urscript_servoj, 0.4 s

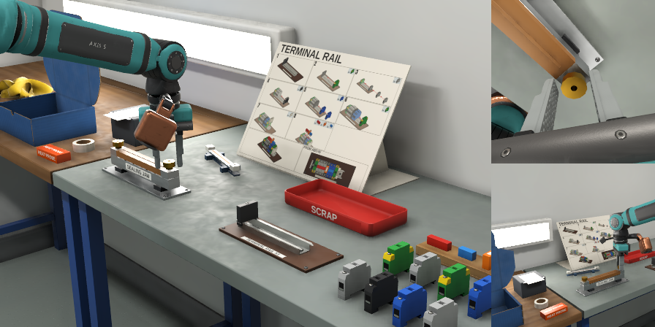R joints 25 -6 115 0 71 129, 532 -214 75, 0 0 -100, 45 -89 0, 36. Camera -1008 -910 635, 90 30 -32, 31 -95 -3
servoj([0.4285, -0.1078, 2.0111, 0.0028, 1.2318, 2.2462])
rq_move(171)

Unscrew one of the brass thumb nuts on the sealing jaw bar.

servoj([0.4284, -0.1066, 2.0085, 0.0039, 1.2348, 2.2758])
rq_move(253)
